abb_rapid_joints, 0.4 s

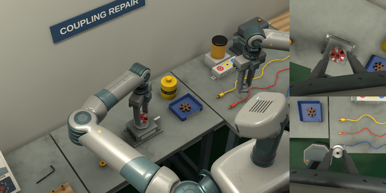R joints 100 59 -81 121 -76 103 -116, 492 -315 213, 0 0 -100, 0 -100 0, 35. L joints 96 28 -96 95 95 -86 104, 629 118 106, 0 0 -100, 61 -79 0, 66. Torso joints 680. Base. Camera -372 579 1394, 62 -30 -72, -46 -89 -3
T_ROB_R: MoveAbsJ [100.2,59.2,-81.0,120.7,-76.4,102.6,-116.4], vmax, fine, tool0;
T_ROB_R: g_MoveTo 35.2;
T_ROB_L: MoveAbsJ [96.4,28.2,-96.2,95.3,95.1,-86.5,104.2], vmax, fine, tool0;
T_ROB_L: g_MoveTo 65.6;
Set_torso [680.2];
Set_base [0.0,0.0,0.0];

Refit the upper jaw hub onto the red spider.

T_ROB_R: MoveAbsJ [99.6,46.7,-81.3,116.9,-77.1,101.1,-107.9], vmax, fine, tool0;
T_ROB_R: g_MoveTo 0.3;
T_ROB_L: MoveAbsJ [101.1,29.9,-93.2,95.6,99.5,-91.5,105.7], vmax, fine, tool0;
T_ROB_L: g_MoveTo 55.6;
Set_base [0.1,0.0,0.0];
